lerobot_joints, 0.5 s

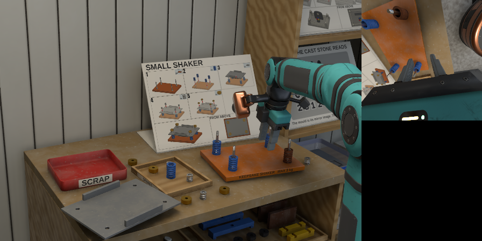R joints 37 -5 106 4 67 -105, 544 -338 128, 18 -7 -98, -90 39 -20, 43. Camera -315 905 762, 65 -67 -36, -71 -71 3
{"j1.pos": 37.1, "j2.pos": -4.6, "j3.pos": 106.3, "j4.pos": 4.0, "j5.pos": 67.3, "j6.pos": -105.0, "grip.pos": 39}

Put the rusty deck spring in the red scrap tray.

{"j1.pos": 44.4, "j2.pos": 7.0, "j3.pos": 93.5, "j4.pos": 0.8, "j5.pos": 79.1, "j6.pos": -111.4, "grip.pos": 39}
